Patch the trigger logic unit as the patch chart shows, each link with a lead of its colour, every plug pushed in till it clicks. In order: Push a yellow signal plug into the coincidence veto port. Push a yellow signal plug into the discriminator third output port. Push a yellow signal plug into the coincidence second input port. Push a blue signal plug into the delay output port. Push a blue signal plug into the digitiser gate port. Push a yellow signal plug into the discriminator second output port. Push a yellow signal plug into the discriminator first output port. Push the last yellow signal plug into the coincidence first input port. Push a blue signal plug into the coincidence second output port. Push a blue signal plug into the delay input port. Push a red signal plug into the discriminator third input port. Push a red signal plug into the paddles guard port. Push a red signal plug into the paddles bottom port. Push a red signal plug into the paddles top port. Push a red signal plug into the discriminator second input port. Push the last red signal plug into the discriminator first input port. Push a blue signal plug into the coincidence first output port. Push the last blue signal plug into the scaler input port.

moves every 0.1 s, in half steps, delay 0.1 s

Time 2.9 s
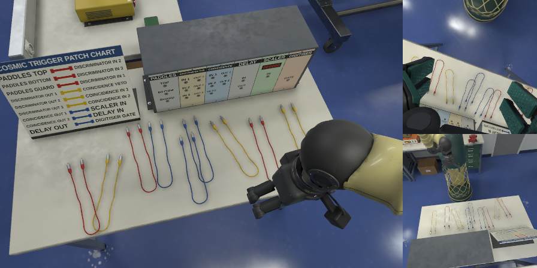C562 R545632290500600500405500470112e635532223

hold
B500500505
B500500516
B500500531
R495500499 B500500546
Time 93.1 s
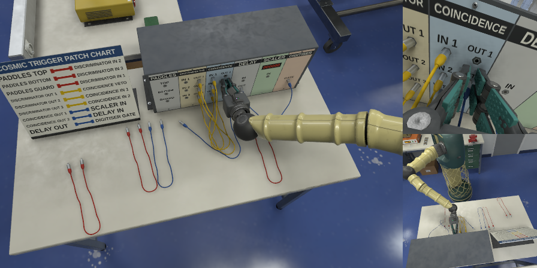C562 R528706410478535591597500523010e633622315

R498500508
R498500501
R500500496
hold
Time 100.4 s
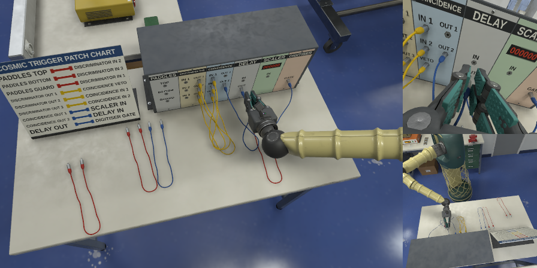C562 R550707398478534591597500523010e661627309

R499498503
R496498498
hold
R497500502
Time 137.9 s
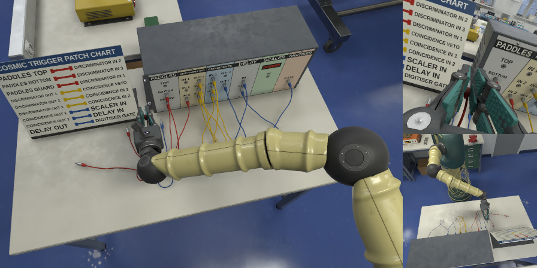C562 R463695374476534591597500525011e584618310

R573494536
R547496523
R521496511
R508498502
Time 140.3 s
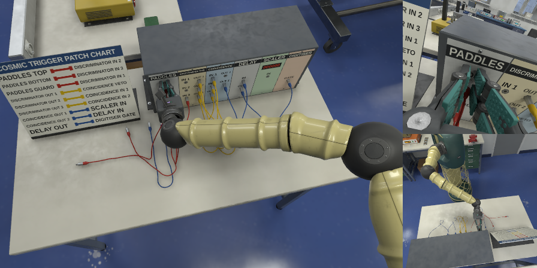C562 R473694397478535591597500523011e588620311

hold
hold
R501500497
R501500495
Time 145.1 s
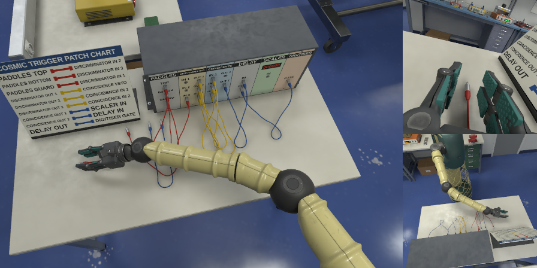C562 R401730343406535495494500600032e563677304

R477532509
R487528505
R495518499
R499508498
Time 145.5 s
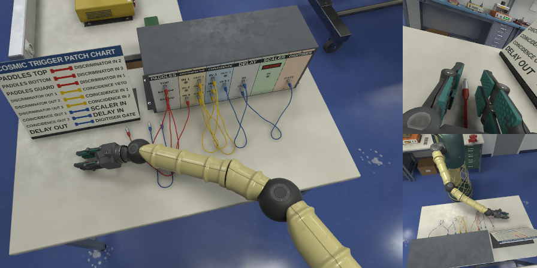C562 R398736344406534496496500600032e558682300

R499502498
R499502498
hold
R499502498500500500490
R499502498500500500490
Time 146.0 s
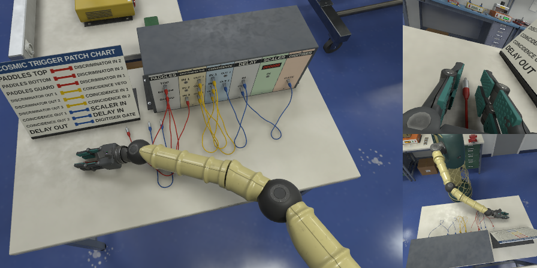C562 R398736344406534496496500600032e558682300

R499502498500500500470
hold
hold
hold
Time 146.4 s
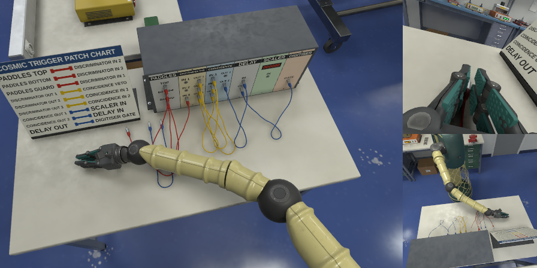C562 R398736344406534496496500600011e558682300

R500500500
R500488500
R506472499500502500500
R524452493500510500500
R547440486500518500500
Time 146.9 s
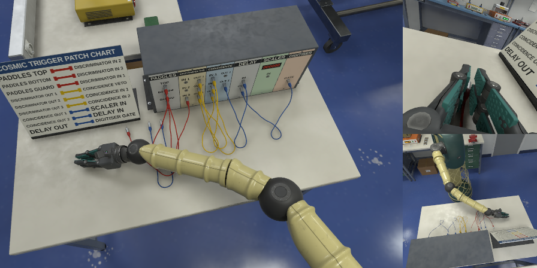C562 R399732344406534498498500600011e563677304

R568438478500526500500
R581444475500530500500
R586446477499532498500
R588446480499534498500
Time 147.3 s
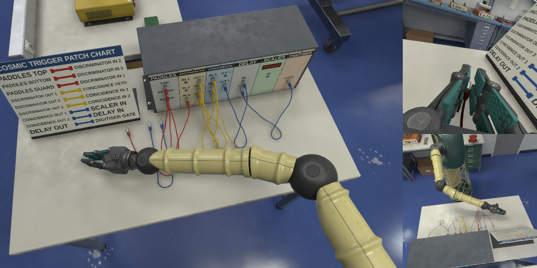C562 R414720339407533518519500598011e581653313

R591444488499536498500e546376507
R589444493499536498500e539386500
R589442501501536497500
R589444505501536497500
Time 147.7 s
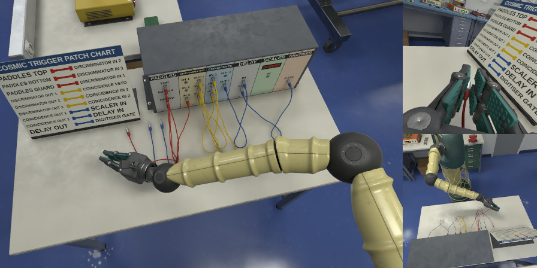C562 R435708337415534541544501590011e592631314

R588454515499538498500
R588470527500538500500
R590486542500538500500
R587496553500538500500
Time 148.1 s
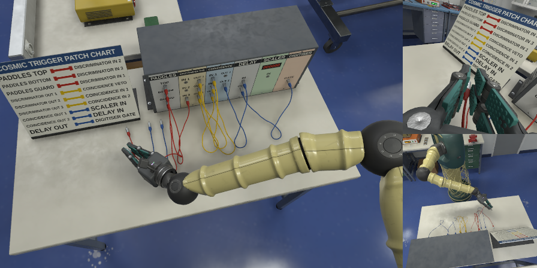C562 R455699341430534562566500575011e602622315

R584502562502538499500
R579504570502538499500
R572504578500538500500e514496501
R568506583500538500500e507498500
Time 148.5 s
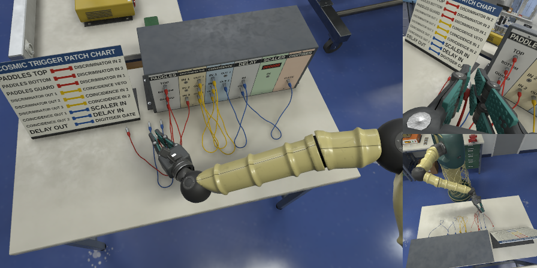C562 R473700355449534579584500554011e608622315

R565508585499538498500
R561510587499536498500
R557516585502528499500
R552524579502520499500
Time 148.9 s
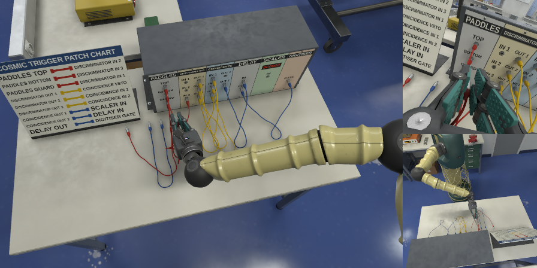C562 R488702373472535589595500530011e610624316

R539522561500510500500
R523516538
R510506517
hold
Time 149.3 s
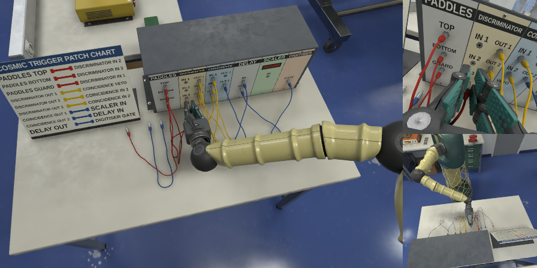C562 R495707385478535591597500524011e612627316

hold
hold
R492498526503502501500
R486498550
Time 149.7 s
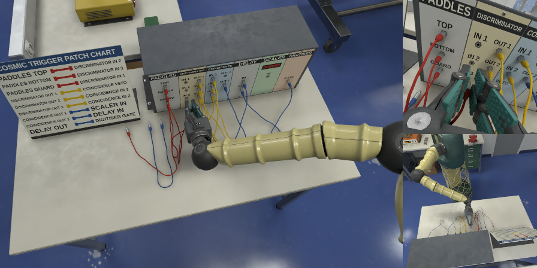C562 R495706387478534592597500523011e611628317

R484500556
R488500547
R493498535
R494498525
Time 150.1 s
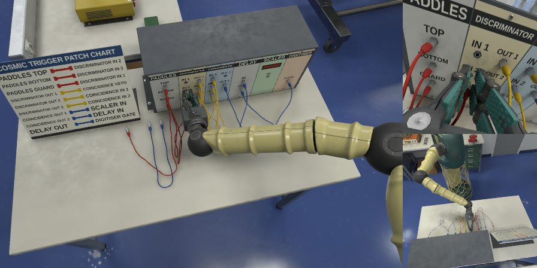C562 R492707398478533592597500523011e607630317

R493498520
R492500518
R494500517
R493500516
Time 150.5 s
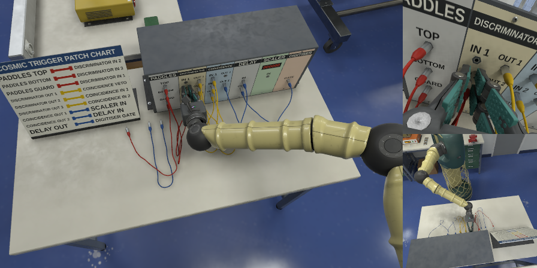C562 R491706401479534591597500523011e605630316

hold
hold
R497500502
R500500496
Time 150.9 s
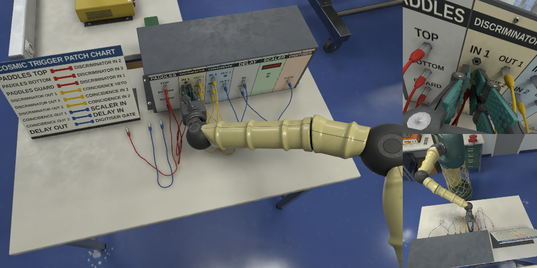C562 R491706402479535591597500523011e605630316

hold
hold
R498500497500500500515
hold
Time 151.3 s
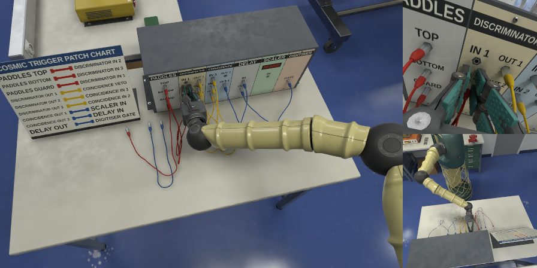C562 R491706401478533592597500523011e605631317

hold
R501498497
R503496498
R503486493
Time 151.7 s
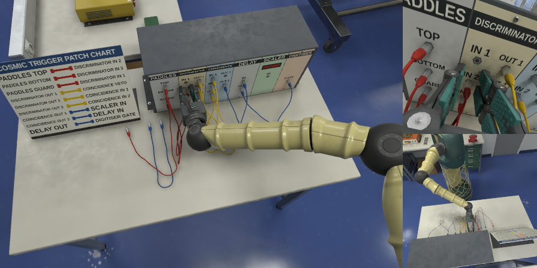C562 R492706401478533592597500523026e605630317

R502474485
R497458464500498500500
R491446450500498500514
R477440437500498500500
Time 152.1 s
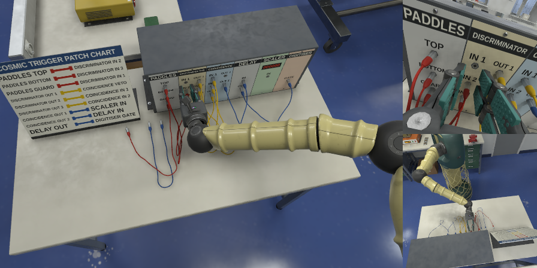C562 R491699394477533591597500524028e609625316

R459440436500496500500
R436450447500496500500
R422464463500496500500
R411494472499496498500
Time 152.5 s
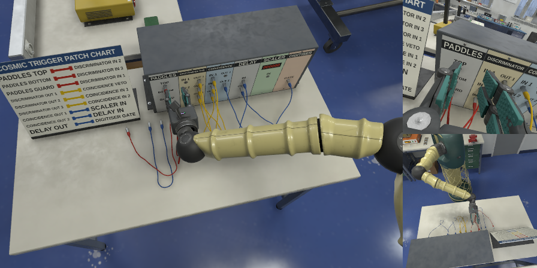C562 R479688383474533591596500527040e602619314

R408524475499496498500
R415550478500496500500
R420566480501494502500
R428576480500494500500
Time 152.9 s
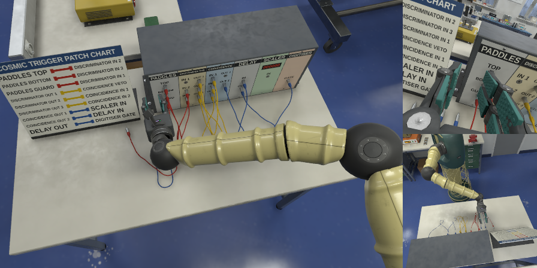C562 R460697379472534590595500530040e584626312

R431580478500494500500
R433580477
R434580474500496500500
R434578472500494500500
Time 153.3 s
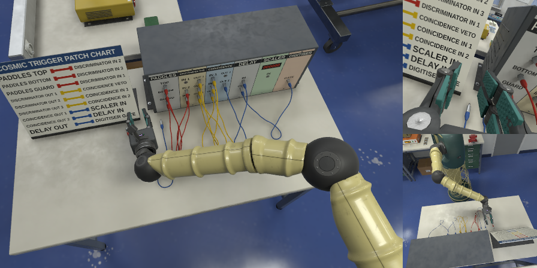C562 R447712375470534589595500532040e572634309

R440576470
R452560475
R465542481
R482520490
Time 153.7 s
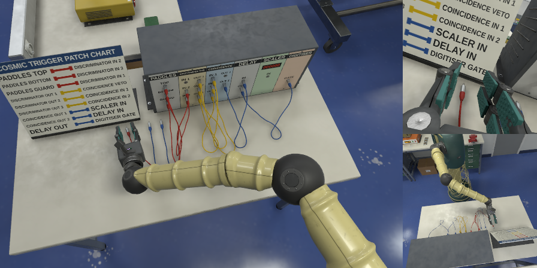C562 R435728369468534588594500534040e557648303

hold
hold
hold
hold
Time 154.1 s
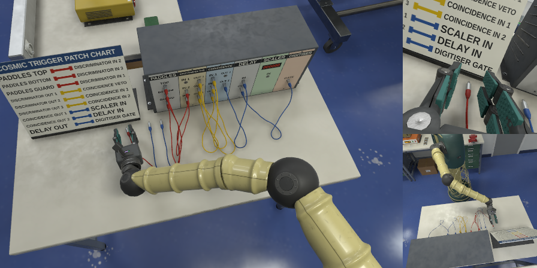C562 R434728368467534588594500535040e556649303

R500500500
R501502502
hold
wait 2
R501504509500496500488
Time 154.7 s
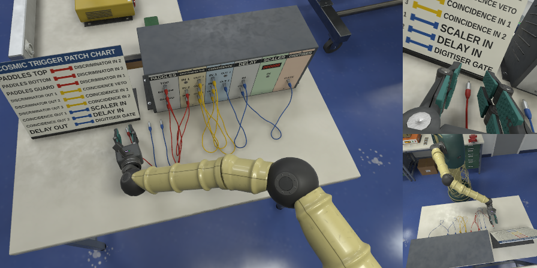C562 R434729369467534588594500535040e556649303

R501514521500492500500
R500526528500492500500
R498532524500494500500
R498526513500496500500
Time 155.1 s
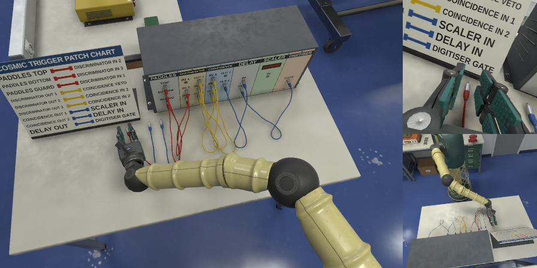C562 R434733373464534587592500539028e557653303

R501518502
R502508499
hold
hold
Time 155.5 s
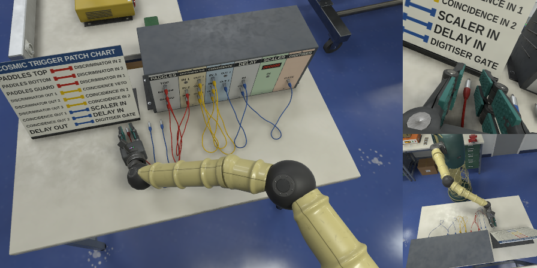C562 R434736374462534586592500540028e557655303

R500502500500500500490
R500502500500500500490
R500502500498500501490
R499502498498500501482
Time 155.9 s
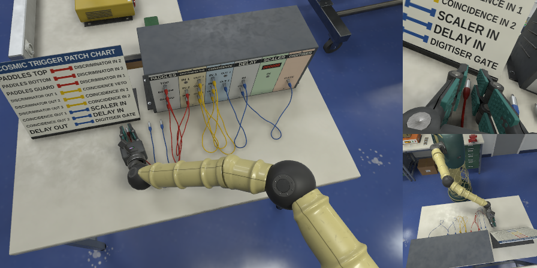C562 R434736374462534586592500540018e557655303

hold
hold
hold
hold
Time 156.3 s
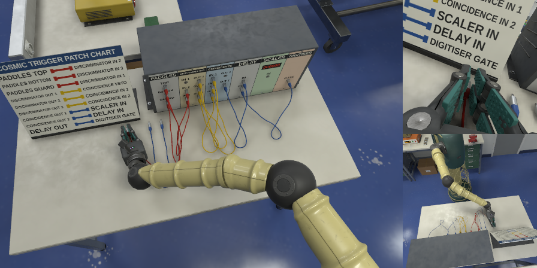C562 R434736374462534586592500540010e557655303

R499494498
R501480497
R513456499
R531434498500504500500
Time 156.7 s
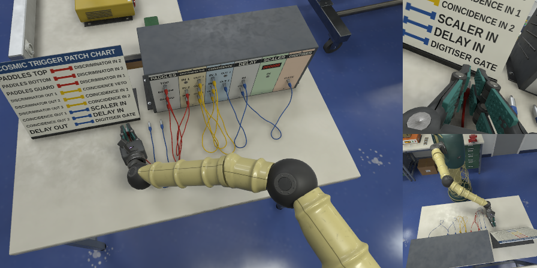C562 R435732374462534586592501540010e559651304

R549420501499506498500
R561414508499506498500
R566414514500508500500
R568414516500508500500e563432516
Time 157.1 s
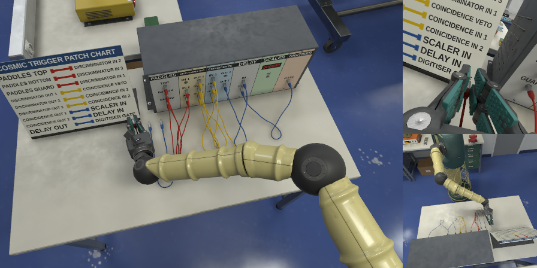C562 R447714375466534588593500536010e572637309

R568414516500508500500
R568412516500508500500
R570416516500508500500
R574422519499508498500
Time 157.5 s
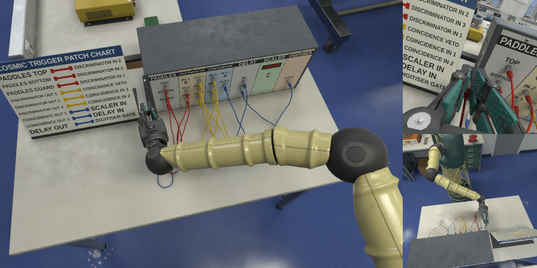C562 R462696379471534589595501531010e587624312

R584442520499508498500
R596468520502508499500
R600496520502508499500
R597522522500508500500
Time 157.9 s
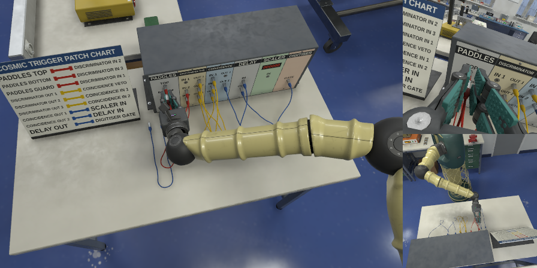C562 R482688383476534591597500526010e604618314

R580534517
R555530509
R531516505
R514506501
